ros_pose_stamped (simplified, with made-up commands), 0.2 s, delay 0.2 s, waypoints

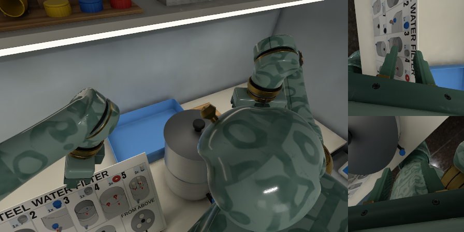R 222 -210 385, 0 -1 -100, -72 -70 1, 50. L 416 192 354, 26 33 -91, 88 -46 9, 28. Base. Camera 91 196 784, 51 -51 -69, -68 -73 3
right_pose: {position: {x: 0.2223, y: -0.2100, z: 0.3853}, orientation: {x: 0.921, y: -0.390, z: 0.004, w: 0.006}}
right_gripper: {position: 0.0504}
left_pose: {position: {x: 0.4159, y: 0.1918, z: 0.3544}, orientation: {x: -0.830, y: -0.515, z: -0.203, w: 0.073}}
left_gripper: {position: 0.0279}
base: {forward: 0.0000, left: 0.0000, turn_left: 0.000}

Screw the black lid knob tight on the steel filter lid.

right_pose: {position: {x: 0.2096, y: -0.2119, z: 0.3873}, orientation: {x: 0.940, y: -0.342, z: 0.000, w: 0.008}}
left_pose: {position: {x: 0.4157, y: 0.1917, z: 0.3533}, orientation: {x: -0.829, y: -0.516, z: -0.202, w: 0.071}}
base: {forward: 0.0001, left: 0.0000, turn_left: 0.001}
